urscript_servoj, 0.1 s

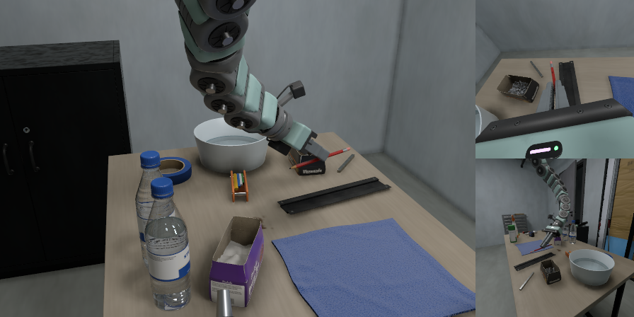R joints 51 -8 -21 13 33 14 123, 412 -98 868, 25 -75 -61, -95 -31 0, 6. Torso joints 583. Base. Camera -416 294 1284, 88 -22 -43, -24 -97 -1
servoj([0.8907, -0.1461, -0.3744, 0.2333, 0.5727, 0.2476, 2.1405])
rq_move(241)
set_torso([0.583])
set_base([0.000, 0.000, 0.0000])

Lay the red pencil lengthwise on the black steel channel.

servoj([0.9600, -0.1213, -0.3587, 0.1946, 0.6369, 0.2834, 2.1921])
rq_move(255)
set_base([0.000, 0.000, 0.0001])
